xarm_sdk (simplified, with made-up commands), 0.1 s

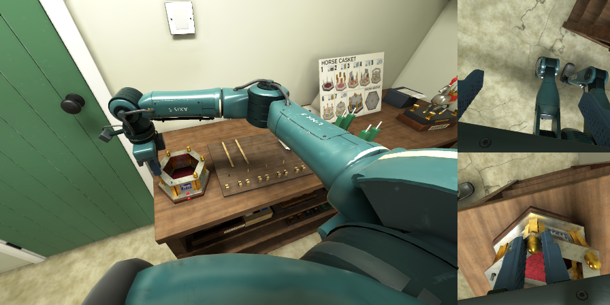R 502 -15 96, 0 0 -100, 98 -17 0, 19. L 304 263 233, 1 0 -100, 0 -100 0, 110. Base. Head -29 43. Camera 101 -41 480, 63 -36 -69, -49 -87 0
right.set_servo_cartesian([501.5, -14.6, 96.3, 179.8, -0.2, 79.9])
right.set_gripper_position(148)
left.set_servo_cartesian([303.9, 262.6, 233.0, -179.7, -0.4, 0.0])
left.set_gripper_position(850)
base.move(0.0, 0.0, 0.0)
head.move(-29.4, 43.4)

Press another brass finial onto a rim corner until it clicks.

right.set_servo_cartesian([501.4, -14.7, 96.2, 179.8, -0.2, 79.9])
right.set_gripper_position(203)
base.move(-0.2, -0.2, 0.0)
